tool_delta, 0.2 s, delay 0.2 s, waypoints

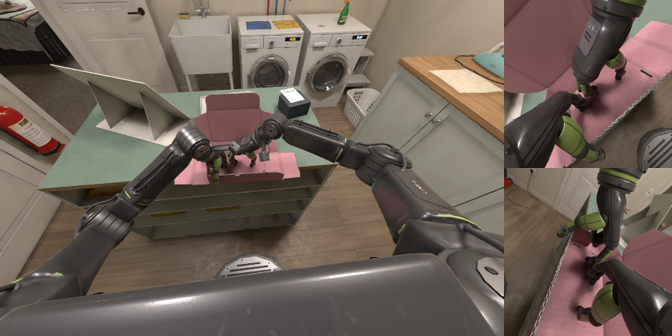R -35 536 399, 0 100 1, -99 0 17, 50, tips 15 14 124, 23 81 125, 6 78 125, -10 41 62, -22 40 56. L -118 523 345, 3 96 -27, -9 -26 -96, 81, tips 15 3 124, 23 -95 126, 6 -92 125, -10 -40 66, -22 -39 60. Base. Head -6 55. Camera 1402, 0 82 58, 100 0 0

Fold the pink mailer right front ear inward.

R503496515501501500486t500504500i500499500m500500500r500501500l501500499 L498500509497500500503t499497500i501497499m501490501r500500500l500500499 B500500500 E503498
